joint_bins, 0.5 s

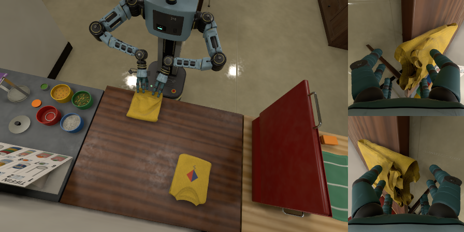R joints 70 45 -90 124 25 -70 -95, 505 -75 788, 70 18 -69, -70 0 -71, 94, tips 19 -55 131, 19 55 131, -19 55 131, -19 -55 131. L joints 77 33 -97 119 -153 74 94, 504 26 787, 70 -17 -70, 71 1 71, 95, tips 19 56 131, 19 -55 131, -19 -55 131, -19 55 131. Torso joints 557. Base. Camera 1067 155 1783, -39 2 -92, -20 97 10

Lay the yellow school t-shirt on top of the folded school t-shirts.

125 127 126 124 124 132 129 216 128 128 128 128 128 128 128 128 128 128 128 128 125 127 126 125 124 126 129 217 128 128 128 128 128 128 128 128 128 128 128 128 128 128 128 128
